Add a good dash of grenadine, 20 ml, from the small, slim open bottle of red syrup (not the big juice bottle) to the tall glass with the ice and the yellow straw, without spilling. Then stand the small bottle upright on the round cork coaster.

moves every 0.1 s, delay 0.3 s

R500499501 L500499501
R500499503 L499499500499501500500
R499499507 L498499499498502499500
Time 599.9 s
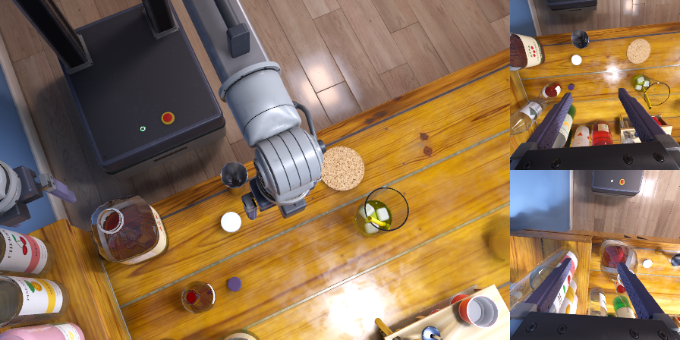C576 R418697283500600500591500541080e408634306 L510697285500600500591500541080e500634308

R498499514499500499500 L496498497496505498500
R497499522498500499500 L494498494494508497500
R493499532 L492497491491511497500
R488499540499500500500 L489496488488514497500
R482499543 L487494486485517497500
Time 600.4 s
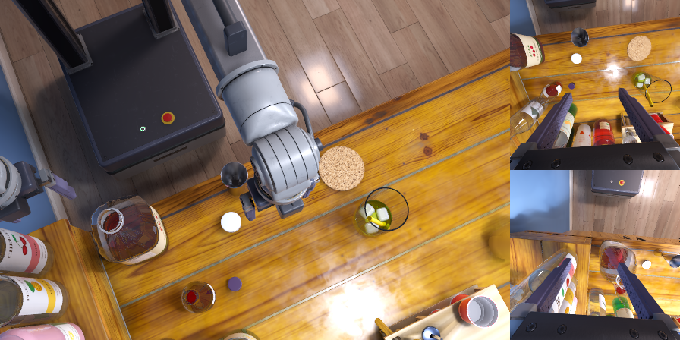C576 R417697288501600499591500541080e406634312 L509697284502600495594500535080e497634310

R479499541 L485491484483519497500
R479499534501500500500 L483489483482520498500
R481499526502500501500 L482486482482521499500
R486499518 L483484482482521501500
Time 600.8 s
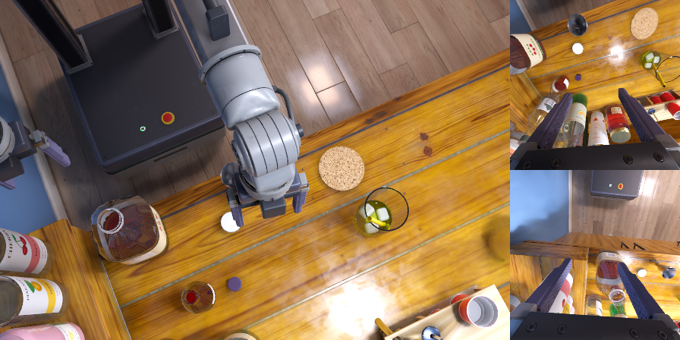C576 R411697304501600498591500541080e400634328 L504695278503597475599500512080e492634317

R491499512 L483482483483520502500
R495499507501500500500 L482479483483520503500
L481477484483520504500
L481476485483520506500
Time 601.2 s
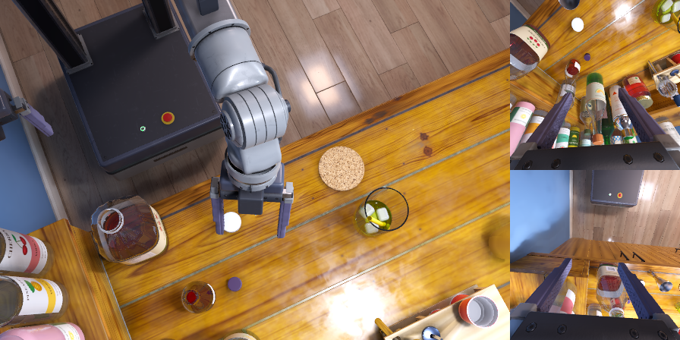C576 R405697312500600499591500541080e395634336 L496689271491588452599500483080e492634323

L480474485484520507500
L482475487485519507500
L484476489487517507500
L486480492490514507500
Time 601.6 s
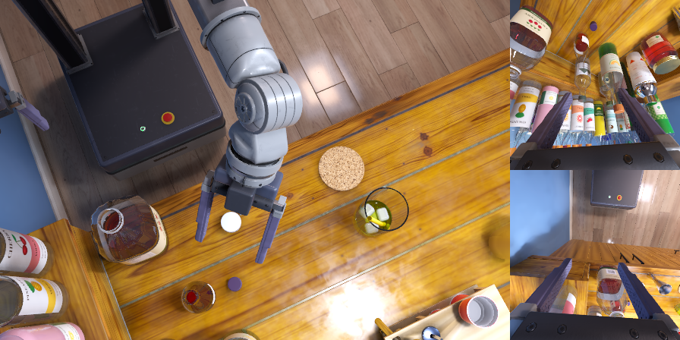C576 R404697313500600500591500541080e394634336 L489680264470573439590500456080e497634325

L489483494493511506500
L492487496495508504500
L495491497496505503500
L497495499
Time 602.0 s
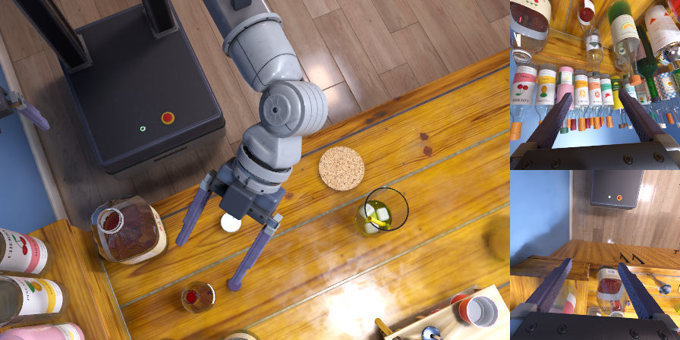C576 R404697313500600500591500541080e394634336 L483672260451560437579500438080e502634322

L499497500
hold
hold
hold
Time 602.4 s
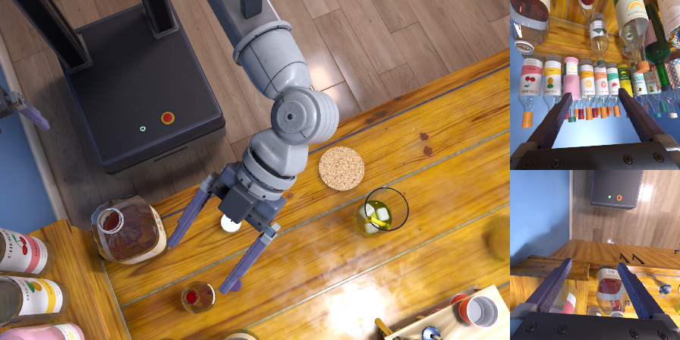C576 R405697313500600500591500541080e394634336 L481670259446557438576500435080e503634320

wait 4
L499499501
R500501500 L499501501
R500505500e500506500 L500505501e501506500
R500510501e500511501 L500509501e501511500
R500514501e500514501 L500513501e501514500
R499517501e500518501 L500517500e501518499
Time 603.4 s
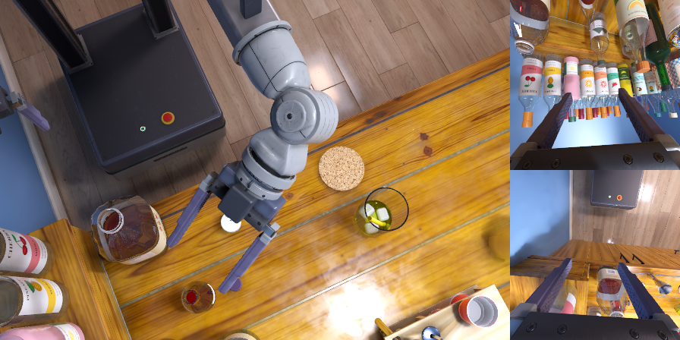C576 R405698313500600500591500541080e394635336 L481671259447557437576500435080e503635321

R499520500e500520500 L500520500e501520499
R500524500e500522500 L499524500e500522498
R500528500e500523500 L499527501e499523498
R500529501e500523501 L500527501e499523498
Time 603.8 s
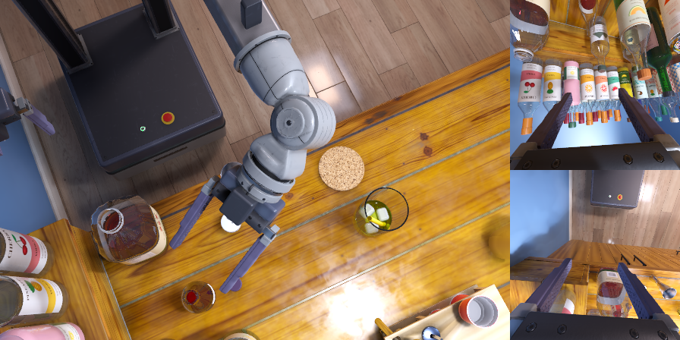C576 R404705313500600500591500541080e394642336 L482678259446557437576500435080e504642321

R500528501e500523501 L500526501e500523498
R500529501e500523501 L500526500e500523498
R500530500e500523500 L500526500e500523498
R499529500e500523500 L499525501e500523499
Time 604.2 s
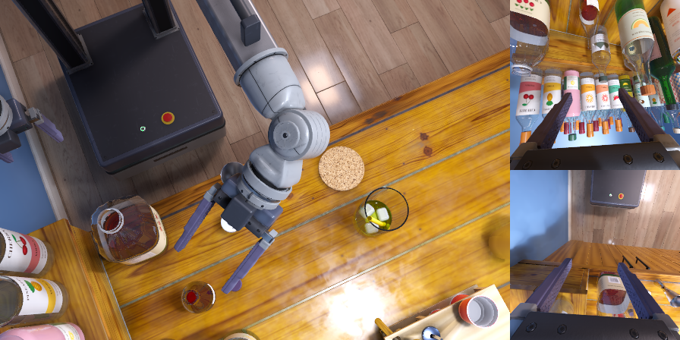C576 R405715313500600500591500541080e394652336 L482689259447558438576500435080e503652320

R499529500e500523500 L499525501e500523500
R500529501e500523501 L500525501e501523499
R500529501e500523501 L500525500e501523499
R500529501e500523501 L500525500e501523499
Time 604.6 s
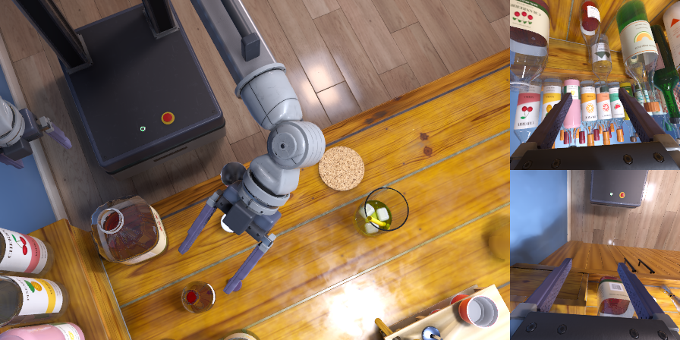C576 R404725313500600500591500541080e394662336 L481699259447558438576500435080e503662320

R500529500e500523500 L500525500e500523499
R500529500e500523500 L500525501e500523499
R500530501e500523500 L500526501e500523499
R499530501e500523501 L500526501e500523499
